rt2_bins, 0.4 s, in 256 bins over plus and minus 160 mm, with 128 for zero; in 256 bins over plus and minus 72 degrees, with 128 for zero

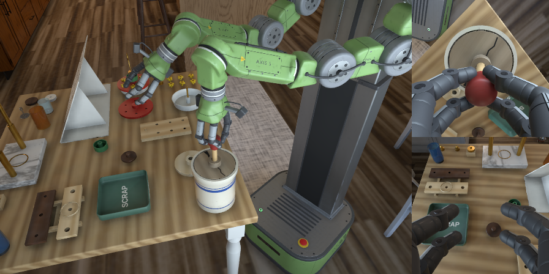R 587 -338 311, 65 -34 -68, -46 -89 0, 47, tips 18 -31 146, 18 31 147, -18 31 146, -18 -31 147. L 518 -49 254, 1 0 -100, 96 28 0, 5, tips 21 10 144, 18 -12 144, -18 -11 144, -18 13 144. Base. Camera 953 432 831, -49 -58 -66, -74 67 -4

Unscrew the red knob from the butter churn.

0 128 128 128 128 128 128 160 128 128 128 128 128 128 128 128 128 128 128 128 128 127 128 128 128 212 255 128 128 128 128 128 128 128 128 128 128 128 128 128 128 128
